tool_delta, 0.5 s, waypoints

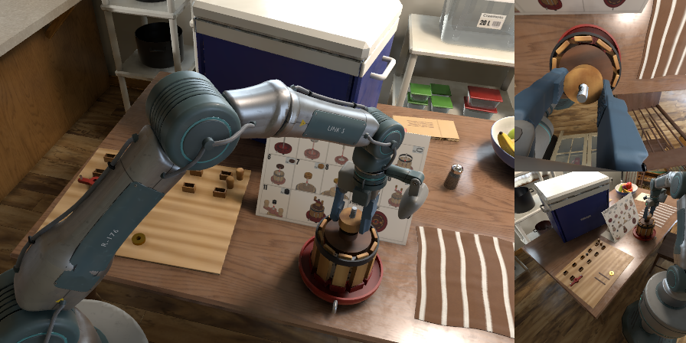R 249 734 641, 7 100 -4, 84 -8 -54, 51. Base. Camera 1706, 2 67 74, 100 -2 0

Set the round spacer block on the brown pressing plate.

R498500516499500500490 B500500500
